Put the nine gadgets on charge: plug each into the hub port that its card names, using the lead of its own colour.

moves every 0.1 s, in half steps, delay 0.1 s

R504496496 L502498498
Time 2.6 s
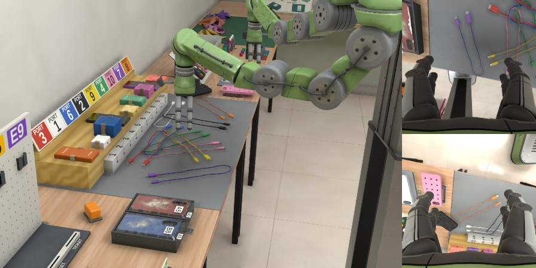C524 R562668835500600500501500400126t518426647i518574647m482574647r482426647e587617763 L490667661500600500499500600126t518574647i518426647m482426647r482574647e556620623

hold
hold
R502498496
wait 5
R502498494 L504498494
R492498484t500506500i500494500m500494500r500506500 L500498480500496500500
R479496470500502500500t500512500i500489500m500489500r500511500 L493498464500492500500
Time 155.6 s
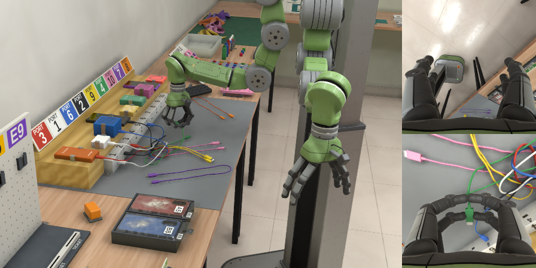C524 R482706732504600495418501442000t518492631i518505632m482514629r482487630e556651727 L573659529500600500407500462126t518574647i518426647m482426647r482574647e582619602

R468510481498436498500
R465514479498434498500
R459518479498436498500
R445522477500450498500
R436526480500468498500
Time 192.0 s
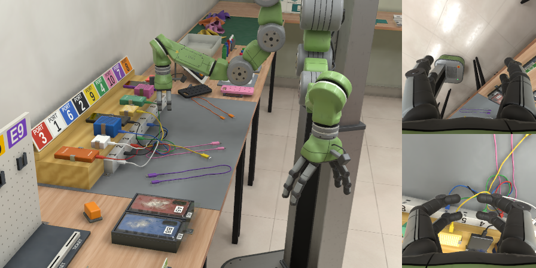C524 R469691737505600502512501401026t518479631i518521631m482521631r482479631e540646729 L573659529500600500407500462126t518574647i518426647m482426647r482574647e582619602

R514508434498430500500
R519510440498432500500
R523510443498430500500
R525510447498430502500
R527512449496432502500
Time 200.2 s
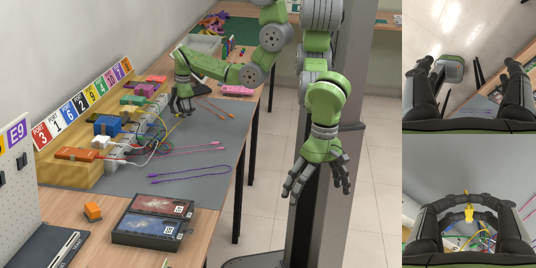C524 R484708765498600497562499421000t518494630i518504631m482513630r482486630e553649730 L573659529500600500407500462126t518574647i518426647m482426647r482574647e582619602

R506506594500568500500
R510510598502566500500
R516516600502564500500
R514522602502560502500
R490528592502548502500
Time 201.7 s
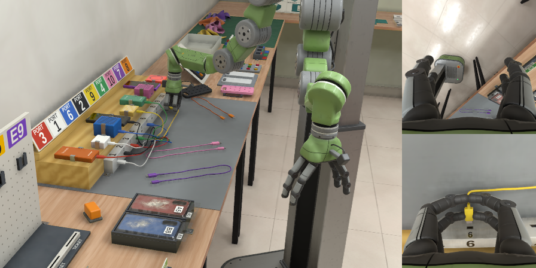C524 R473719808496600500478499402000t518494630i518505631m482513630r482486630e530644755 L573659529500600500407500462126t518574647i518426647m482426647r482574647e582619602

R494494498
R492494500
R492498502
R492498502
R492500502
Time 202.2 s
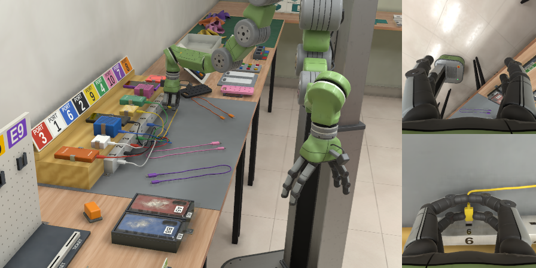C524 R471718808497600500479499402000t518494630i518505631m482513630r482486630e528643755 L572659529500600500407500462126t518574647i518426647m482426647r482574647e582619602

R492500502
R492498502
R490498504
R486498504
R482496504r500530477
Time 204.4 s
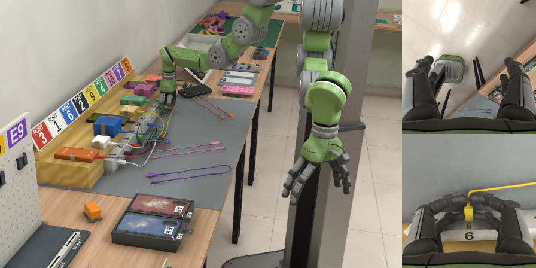C524 R467718809497600500479500402008t518487630i518511629m482515630r482484630e525640758 L573659529500600500407500462126t518574647i518426647m482426647r482574647e582619602

Rt500495500i500508501m500505501
Ri500502501r500498501
R504496500i500499500r500499500
R506488500t500501500
R510476500i500499500r500501500
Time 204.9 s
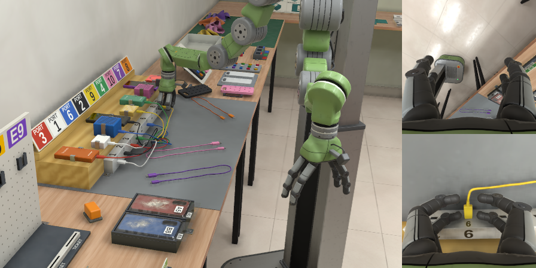C524 R466718809497600500479500402027t518478630i518522631m482522631r482478631e524640758 L573659529500600500407500462126t518574647i518426647m482426647r482574647e582619602

R520464498m500499500r500501500
R530454495
R546446491
R560444487
R568450486
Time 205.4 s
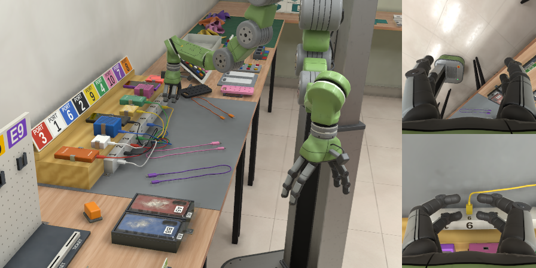C524 R474707807496600500479500402026t518479631i518521631m482521630r482479631e530643754 L572659529500600500407500462126t518574647i518426647m482426647r482574647e582619602

R570458486
R562470489
R552480489
R538488493
R526492495
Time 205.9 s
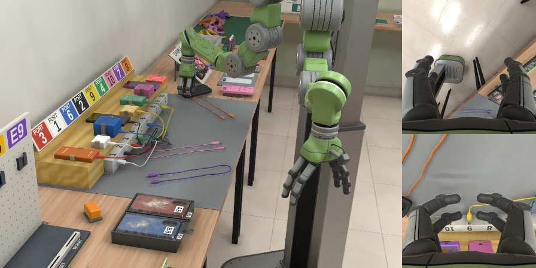C524 R489698804496600501479500402026t518479631i518521631m482521630r482479631e541646747 L573659529500600500407500462126t518574647i518426647m482426647r482574647e582619602

R514496498
R506498500500500498500
R502500502
hold
R502500500
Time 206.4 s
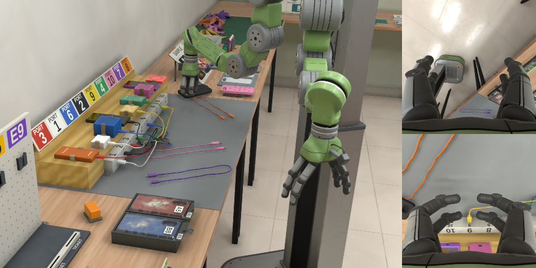C524 R491697803497600500479500402026t518479631i518521631m482521630r482479631e543646745 L573659529500600500407500462126t518574647i518426647m482426647r482574647e582619602

R502500496 B499498500
R502500492 B499496500
R502500488 B499494500
R504500486 B498492500
R504502480 B497489500
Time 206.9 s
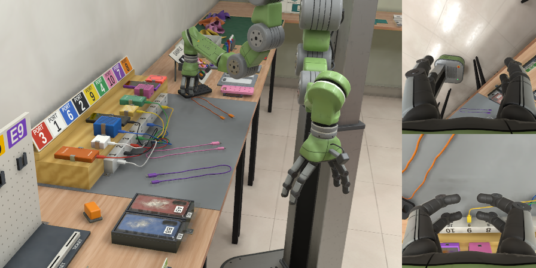C524 R491697803497600501479500402026t518479631i518521631m482521630r482479631e543646746 L573659531500600500407500462126t518574647i518426647m482426647r482574647e582619603

R503500478 B497487500
R503500474 B497486500
R503500472 B497485500
R503500470 B496484500
R503500470 B496485500
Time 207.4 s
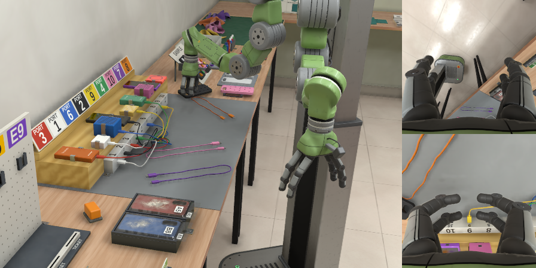C524 R491697803497600501479500402026t518479631i518521631m482521630r482479631e546647749 L572659539500600500407500462126t518574647i518426647m482426647r482574647e582619612

R503500470 B496485500
R503500472 B497486500
R503500474 B497487500
R503500478 B497489500
R502498482 B498490500
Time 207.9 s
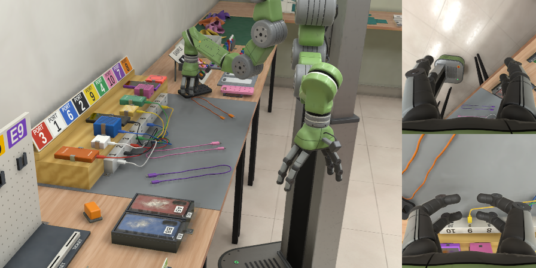C524 R492697804497600500479500402026t518479631i518521631m482521630r482479631e548648751 L572659546500600500407500462126t518574647i518426647m482426647r482574647e581619618

R502500486 B499493500
R502500492 B499495500
R502500494
hold
hold
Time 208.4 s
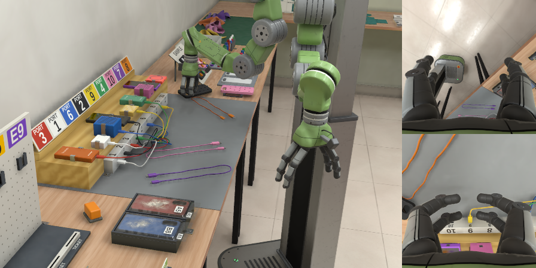C524 R491698804497600500479500402026t518479631i518521631m482521630r482479631e550648753 L571659549500600500407500462126t518574647i518426647m482426647r482574647e581619622

R502498500
hold
hold
R498514504t500502500i500498500m500498500r500502500
R498530506500498500500t500502499i500497499m500497499r500503499
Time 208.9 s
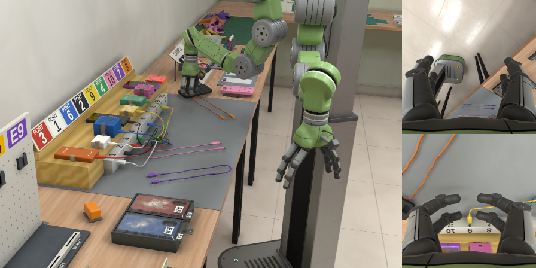C524 R491698804497600500479500402026t518479631i518521631m482521630r482479631e550648753 L572659549500600500407500462126t518574647i518426647m482426647r482574647e581619622

R508538506500484500500t500505497i500491496m500491496r500509496
R518536506500468500500t500501499i500498499m500498499r500503499
R532528501500450500500t500504499i500494498m500494498r500507498
R540518499500438500500t500498502i500504502m500504502r500496502
R544508497500432500500m500504502
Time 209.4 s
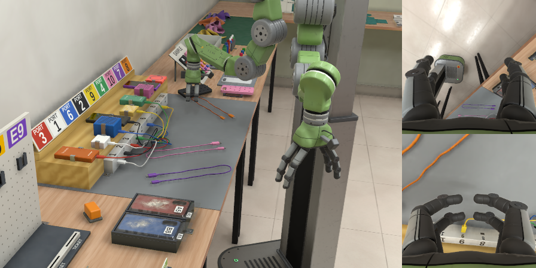C524 R496706804498600499506500400015t518483629i518515628m482514628r482486629e551649752 L571659549500600500407500462126t518574647i518426647m482426647r482574647e581619622

R542500497500430500500
R540496497500430500500
R538494495502430500500
R536494495502430498500
R536494495502430498500
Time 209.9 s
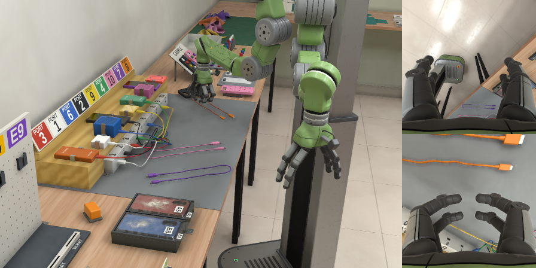C524 R506706803498600499564500423022t518481631i518519630m482519630r482481630e557648747 L572659549500600500407500462126t518574647i518426647m482426647r482574647e581619622

R536494495500430500500
R536494495500430500500
R534496497500430498500
R536498497502430498500
R538504495502428500500
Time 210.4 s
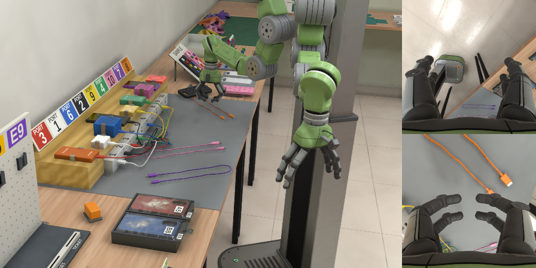C524 R515705802500600499597500476022t518481631i518519630m482519630r482481630e561646742 L572659549500600500407500462126t518574647i518426647m482426647r482574647e581619622

R538508495500430500500
R536514495500434500500
R534520495500438500500
R526528495500446500500
R518532498500456500500
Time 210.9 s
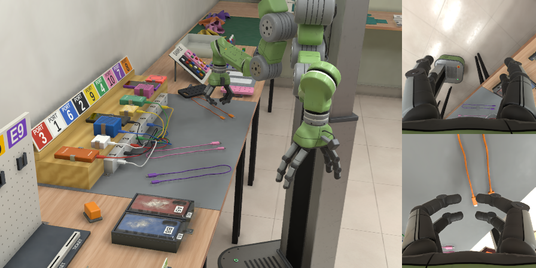C524 R524708800500600500594500534022t518481631i518519630m482519630r482481630e564644735 L572659549500600500407500462126t518574647i518426647m482426647r482574647e581619622

R510530500500472500500
R506524502500484500500
R502514502
hold
R500500502
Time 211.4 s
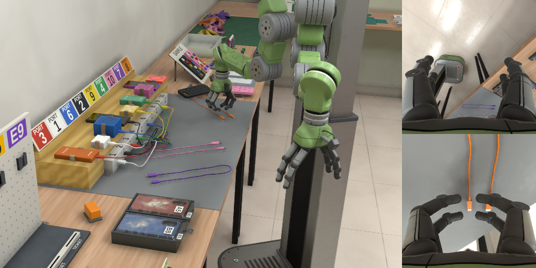C524 R526714800500600499586501551022t518481631i518519630m482519630r482481630e564645734 L572659549500600500407500462126t518574647i518426647m482426647r482574647e581619622

hold
R500502500
R498514500502502500500
R498528500
R498534500
R500534502
R500528502
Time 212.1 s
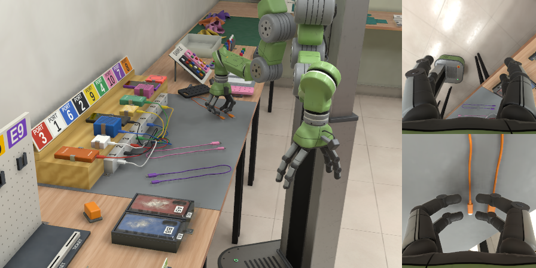C524 R525718800500600500586500550022t518481631i518519630m482519630r482481630e564646734 L572659549500600500407500462126t518574647i518426647m482426647r482574647e581619622

R500522502
R500514500
R502508502
hold
Rm500501501
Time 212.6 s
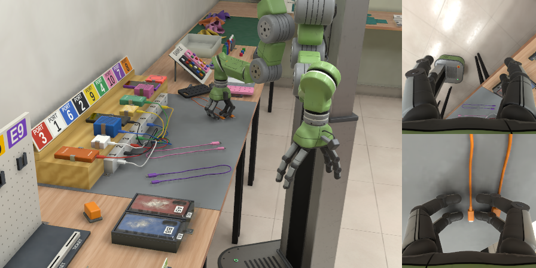C524 R525723800500600500586500550022t518481631i518519630m482518630r482481630e564647735 L572659548500600500407500462126t518574647i518426647m482426647r482574647e581619622

R500502502
Rt500504500i500498500m500498500r500503500
Rt500505500i500495500m500495500r500505500
Rt500505500
Rt500503500i500495500m500495500r500505500
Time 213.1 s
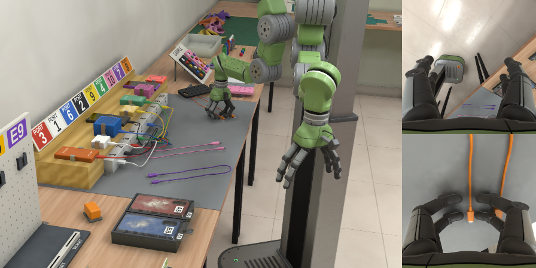C524 R525724800500600500586500550018t518484630i518518630m482517630r482483630e564647735 L572659549500600500407500462126t518574647i518426647m482426647r482574647e581619622

Rt500503500i500495500m500495500r500504500
Rr500504500
Rt500503500i500495500m500501500r500499500
Rt500503500i500495500m500501500r500499500
Rt500504500i500495500
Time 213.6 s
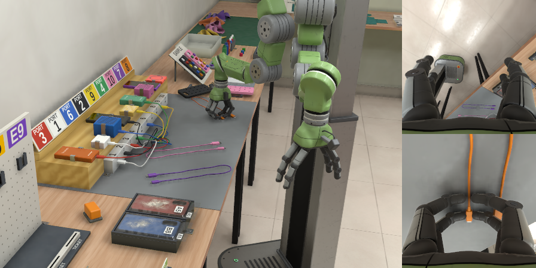C524 R525723800500600500586500550006t518488630i518511630m482513631r482487631e564647735 L572659549500600500407500462126t518574647i518426647m482426647r482574647e581619622

Rt500504500i500495500
Rt500504500i500495500
Rt500504500i500495500
Rt500504500i500494500
Rt500504497i500493496m500493497r500507497
